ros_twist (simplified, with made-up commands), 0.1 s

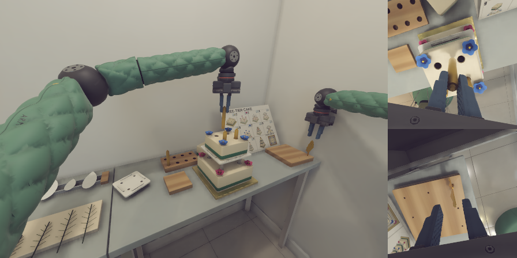R 933 -599 154, 0 0 -100, -91 -42 0, 30. L 795 -84 323, 0 0 -100, -2 -100 0, 15. Base. Head 4 20. Camera 157 3 466, 93 7 -35, 8 -100 0

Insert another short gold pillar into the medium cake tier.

right_twist: {linear: {x: 0.000, y: 0.000, z: 0.000}, angular: {x: 0.00, y: 0.00, z: 0.00}}
right_gripper: {position: 0.030}
left_twist: {linear: {x: 0.000, y: -0.014, z: -0.009}, angular: {x: 0.00, y: 0.00, z: 0.00}}
left_gripper: {position: 0.010}
cmd_vel: {linear: {x: 0.000, y: 0.000}, angular: {z: 0.00}}
head: {pan: 0.00, tilt: 0.00}
